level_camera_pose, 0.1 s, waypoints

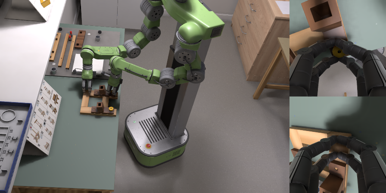R -217 1546 1352, 0 91 -41, 0 41 91, 0, tips 18 -7 146, 18 5 144, -18 6 144, -18 -7 146. L -54 1526 1342, -9 100 1, 35 2 94, 0, tips 20 1 142, 18 -11 147, -18 -4 144, -18 9 146. Base. Camera 1579, 7 76 65, 100 -10 0
R446886588500591459500541591000t500500500i500500500m500500500r500500500 L487882585491600501535502594000t500500500i500500500m500500500r500500500 B500500500

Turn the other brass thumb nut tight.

R446887588500591460501540591000t500502499i500500501m500501500r500504498 L487882586492600501535502594022t498519506i500494500m500486503r500508500
